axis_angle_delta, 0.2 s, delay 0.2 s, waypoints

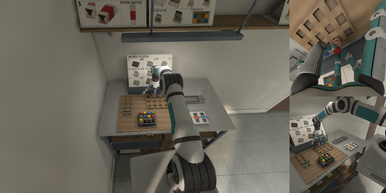R 770 -49 114, 1 0 -100, 99 -12 1, 17, tips 0 -18 146, 110 -36 131, 9 12 147, -9 13 146, -111 -36 131. Base. Camera 21 173 961, 63 -11 -77, -17 -99 0

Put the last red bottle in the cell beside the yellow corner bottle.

position: -6.6 3.2 4.0; rotation: 0.08 1.00 0.03 0.2; gripper: 0.2; thumb: 0.0 0.8 -0.4; index: -1.0 0.3 0.8; middle: -0.3 -0.4 -0.3; ring: 0.3 -0.5 -0.2; little: 0.9 0.3 0.8
base: 0.0 -0.1 0.0
